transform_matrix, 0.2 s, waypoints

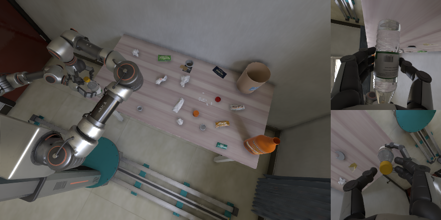R 457 -51 218, 0 0 -100, -69 73 0, 41, tips 0 -30 145, 23 28 147, 0 28 147, -23 99 132. L 450 -49 85, 14 -87 -48, 99 16 0, 49, tips 0 36 144, 23 -29 146, 0 -31 146, -23 -28 146. Base. Camera 136 -627 1005, 32 11 -94, 30 -95 -1
right matrix: -0.729 -0.685 -0.002 0.457 -0.685 0.729 0.003 -0.051 -0.001 0.003 -1.000 0.218; gripper: 0.041; thumb: 0.000 -0.030 0.145; index: 0.023 0.028 0.147; middle: 0.000 0.028 0.147; ring: -0.023 0.099 0.132
left matrix: -0.076 0.987 0.140 0.450 0.474 0.159 -0.866 -0.049 -0.877 0.000 -0.480 0.085; gripper: 0.049; thumb: 0.000 0.036 0.144; index: 0.023 -0.029 0.146; middle: 0.000 -0.031 0.146; ring: -0.023 -0.028 0.146
base: 0.000 0.000 0.000

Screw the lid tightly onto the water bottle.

right matrix: -0.640 -0.769 -0.002 0.457 -0.769 0.640 0.003 -0.049 -0.001 0.003 -1.000 0.218; ring: -0.023 0.102 0.129
left matrix: -0.076 0.987 0.140 0.450 0.473 0.159 -0.867 -0.048 -0.878 0.001 -0.479 0.085; gripper: 0.034; thumb: 0.000 0.007 0.136; index: 0.023 -0.014 0.142; middle: 0.000 -0.018 0.143; ring: -0.023 -0.014 0.143
